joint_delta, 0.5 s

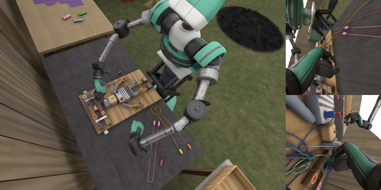R joints 61 35 -70 76 98 -32 -101, 625 -55 52, 70 16 -70, -22 98 1, 2, tips 22 34 125, 21 58 126, 5 43 114, -9 33 67, -20 34 60. L joints 81 40 -92 49 128 -97 -159, 519 256 66, 17 -41 -90, 92 39 0, 9, tips 21 -30 124, 21 -63 125, 5 -44 116, -9 -33 67, -20 -34 60. Torso joints 281. Base. Camera 671 409 928, -34 -33 -88, -83 55 12

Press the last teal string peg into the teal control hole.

R499498500496501499497509t501495500i501505500m500502503r500500500l501500500 L500498500497500499499501t500500500i500500500m500500500r500500501l501500500 B500500500
